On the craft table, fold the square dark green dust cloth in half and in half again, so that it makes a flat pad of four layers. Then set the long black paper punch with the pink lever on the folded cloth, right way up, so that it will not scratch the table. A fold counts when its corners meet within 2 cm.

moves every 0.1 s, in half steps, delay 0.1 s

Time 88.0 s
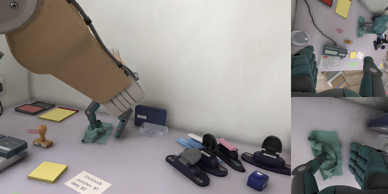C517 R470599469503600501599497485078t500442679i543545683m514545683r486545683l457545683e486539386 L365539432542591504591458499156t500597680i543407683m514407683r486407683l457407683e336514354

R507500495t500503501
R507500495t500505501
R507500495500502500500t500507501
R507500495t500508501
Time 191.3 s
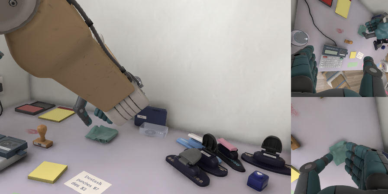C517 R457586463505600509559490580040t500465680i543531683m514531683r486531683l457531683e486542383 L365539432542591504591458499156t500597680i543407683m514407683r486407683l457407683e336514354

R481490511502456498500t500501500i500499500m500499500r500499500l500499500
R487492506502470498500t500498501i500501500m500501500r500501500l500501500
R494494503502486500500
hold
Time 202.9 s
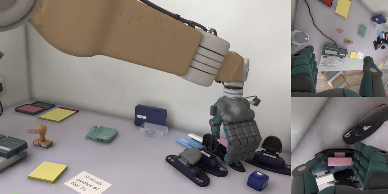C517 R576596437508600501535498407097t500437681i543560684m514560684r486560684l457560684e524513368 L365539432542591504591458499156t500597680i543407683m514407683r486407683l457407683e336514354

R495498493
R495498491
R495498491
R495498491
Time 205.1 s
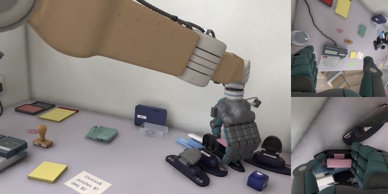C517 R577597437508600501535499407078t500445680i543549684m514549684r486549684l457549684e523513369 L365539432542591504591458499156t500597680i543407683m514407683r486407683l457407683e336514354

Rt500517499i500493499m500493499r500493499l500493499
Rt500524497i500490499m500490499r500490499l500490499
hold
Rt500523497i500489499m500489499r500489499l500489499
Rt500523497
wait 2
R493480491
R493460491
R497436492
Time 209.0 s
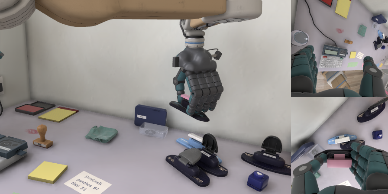C517 R537560445508600502551498414077t500445680i543548684m514548684r486548684l457548684e533485360 L365539432542591504591458499156t500597680i543407683m514407683r486407683l457407683e336514354

R405502513501480504500
R407506514500480502500
R411510514500476502500
R413514511500470502500
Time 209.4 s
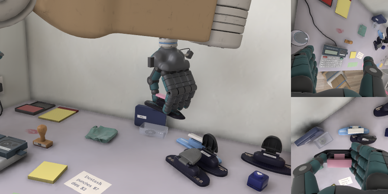C517 R514563450507600503567498426077t500445680i543548684m514548684r486548684l457548684e530499365 L365539433542591504591458499156t500597680i543407683m514407683r486407683l457407683e336514354

R415518511502470502500
R417520513502470502500
R417520513500470502500
R417522513500470502500
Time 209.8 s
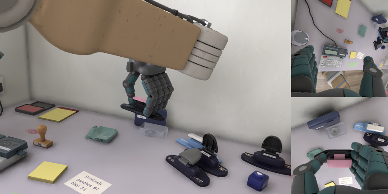C517 R498568453506600504580498441077t500445680i543548684m514548684r486548684l457548684e521514372 L365539432542591504591458499156t500597680i543407683m514407683r486407683l457407683e336514354

R417524513502468502500
R419524513502470500500
R423522512500474500500
R429522511500480502500
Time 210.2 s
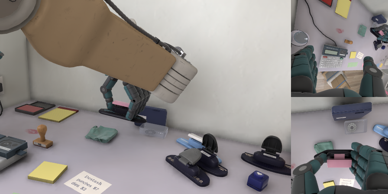C517 R480574457504600506592498460077t500445680i543548684m514548684r486548684l457548684e509528378 L365539432542591504591458499156t500597680i543407683m514407683r486407683l457407683e336514354

R439524509
R446526506502498500500
R456528505
R468532503
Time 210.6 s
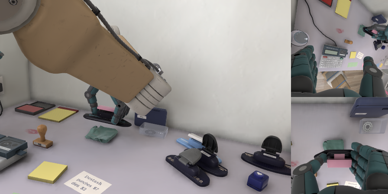C517 R468581460504600506594498465077t500445680i543548684m514548684r486548684l457548684e497536381 L365539432542591504591458499156t500597680i543407683m514407683r486407683l457407683e336514354

R482532501
R494526499
R499514496
hold
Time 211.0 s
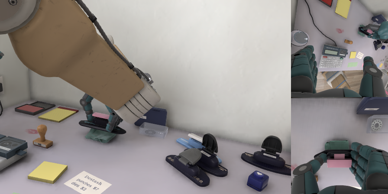C517 R466588460504600506594498465077t500445680i543548684m514548684r486548684l457548684e494540380 L365539432542591504591458499156t500597680i543407683m514407683r486407683l457407683e336514354

hold
hold
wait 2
R502494500
R504494501
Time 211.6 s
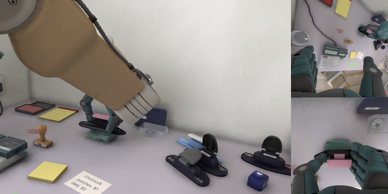C517 R466588460504600506594499465077t500445680i543548684m514548684r486548684l457548684e494540380 L365539432542591504591458499156t500597680i543407683m514407683r486407683l457407683e336514354

hold
hold
hold
R499496496
R499502496
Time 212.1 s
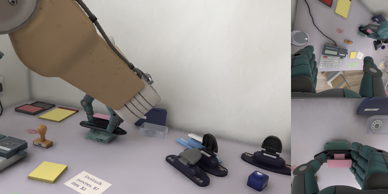C517 R466588461504600506594499465077t500445680i543548684m514548684r486548684l457548684e494540380 L365539432542591504591458499156t500597680i543407683m514407683r486407683l457407683e336514354

R500506498
R500506498
R499504496
R499504496
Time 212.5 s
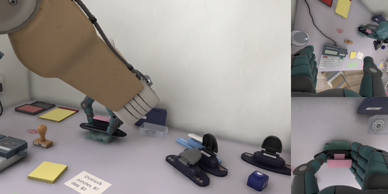C517 R466591461504600506594499465077t500445680i543548684m514548684r486548684l457548684e494541380 L365539433542591504591458499156t500597680i543407683m514407683r486407683l457407683e336514354

R499504496
R500504498
R500504498
R499504496
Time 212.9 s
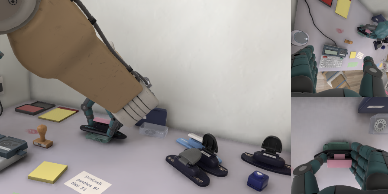C517 R466593461504600506594499465077t500445680i543548684m514548684r486548684l457548684e493542380 L365539432542591504591458499156t500597680i543407683m514407683r486407683l457407683e336514354

R499506496
R499506496
R499504496
R500504498
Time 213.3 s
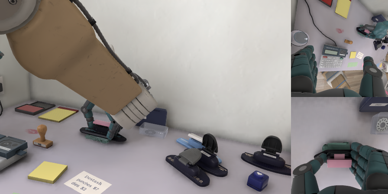C517 R466595461504600506594499465077t500445680i543548684m514548684r486548684l457548684e493543379 L365539432542591504591458499156t500597680i543407683m514407683r486407683l457407683e336514354

R500504498
R500504498
R499506496500500500500
R499494496
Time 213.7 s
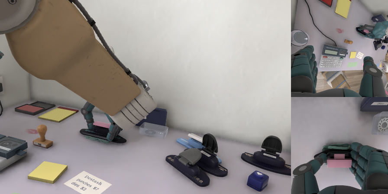C517 R466596461504600506594499465077t500445680i543548684m514548684r486548684l457548684e492543379 L365539432542591504591458499156t500597680i543407683m514407683r486407683l457407683e336514354

hold
hold
L499496494
hold
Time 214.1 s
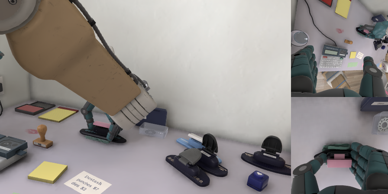C517 R466596461504600506594499465077t500445680i543548684m514548684r486548684l457548684e492543379 L365539432542591504591458499156t500597680i543407683m514407683r486407683l457407683e336514354

hold
R500484498
R500474498
R500468500
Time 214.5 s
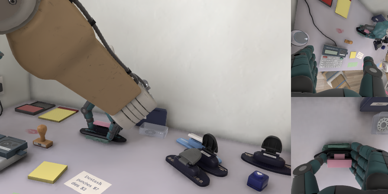C517 R466593461504600506594498465077t500445680i543548684m514548684r486548684l457548684e493542379 L365539432542591504591458499156t500597680i543407683m514407683r486407683l457407683e336514354

R502472502
R503480508
R504490510
R503494508
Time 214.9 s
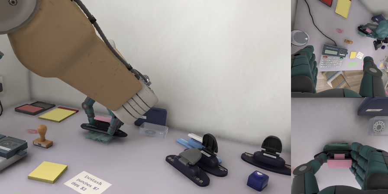C517 R467591463504600506594499465077t500445680i543548684m514548684r486548684l457548684e493540381 L365539432542591504591458499156t500597680i543407683m514407683r486407683l457407683e336514354

hold
hold
hold
R499498496
